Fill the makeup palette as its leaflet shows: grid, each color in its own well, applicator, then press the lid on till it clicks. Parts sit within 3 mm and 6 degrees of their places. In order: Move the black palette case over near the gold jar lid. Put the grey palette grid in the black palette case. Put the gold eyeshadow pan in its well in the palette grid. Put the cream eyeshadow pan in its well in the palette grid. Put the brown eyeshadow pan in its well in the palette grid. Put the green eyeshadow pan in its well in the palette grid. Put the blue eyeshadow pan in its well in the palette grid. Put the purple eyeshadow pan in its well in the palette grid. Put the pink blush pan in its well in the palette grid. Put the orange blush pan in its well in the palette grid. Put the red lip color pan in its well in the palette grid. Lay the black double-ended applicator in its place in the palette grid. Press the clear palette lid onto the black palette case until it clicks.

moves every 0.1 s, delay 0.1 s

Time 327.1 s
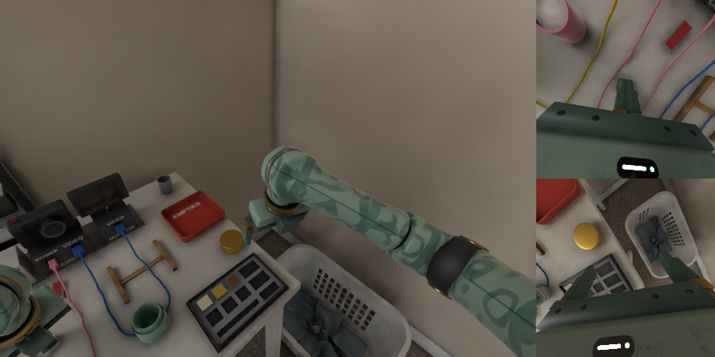C538 R504612347488596527592500540110e573585304 L400631297476596514551500586000e370562233

L500498499500500500500
hold
L500500500
L500503500
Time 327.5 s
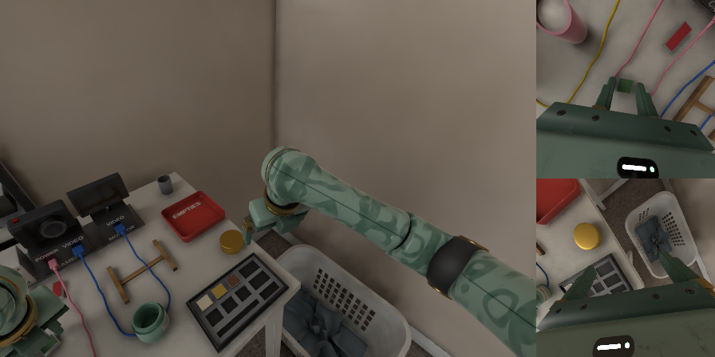C538 R504612347488596527592500540110e573585304 L400630297477596514551500586035e370562232

L500505500
hold
hold
hold
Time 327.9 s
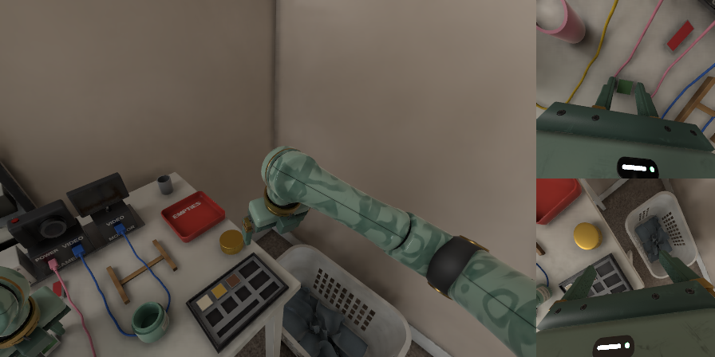C538 R504612347488596527592500540110e573585304 L400631297477596514551500586035e370562233

L500500499500500500465
hold
hold
hold
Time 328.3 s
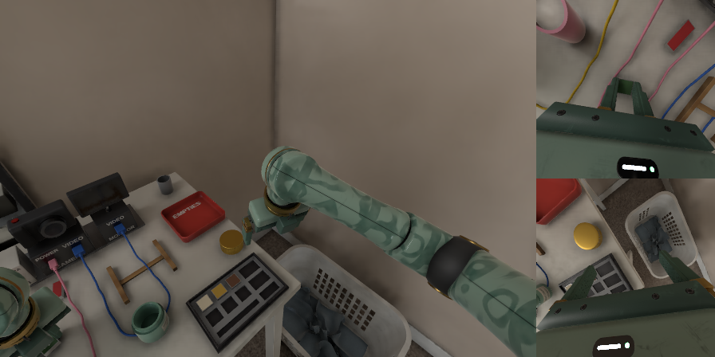C538 R504612347488596527592500540110e573585304 L400632297477596514551500586025e370562232

L501496500
L501492500
L500487499
L500482499
L500475500
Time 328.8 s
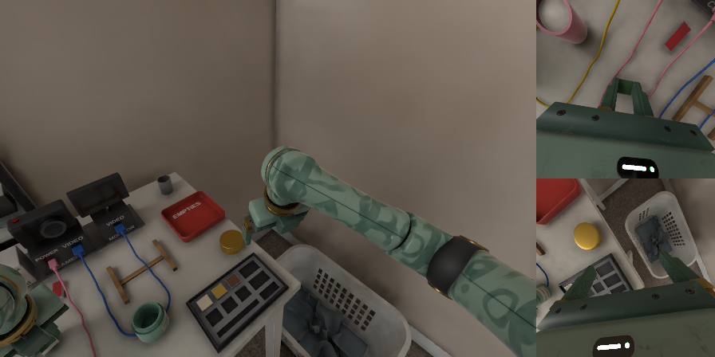C538 R504612347488596527592500540110e573585304 L400629297477596514551500586025e369561232

L500467500
L500470500
L500485500
hold
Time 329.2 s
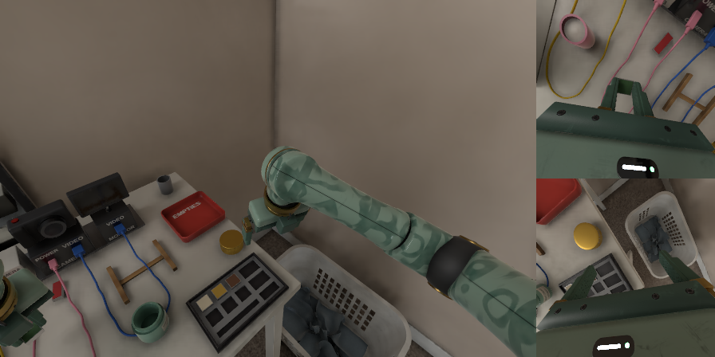C538 R504612347488596527592500540110e573585304 L400617297477596514551500586025e368556232

L500500500
hold
L505496500500503500500
L512491501499509500500
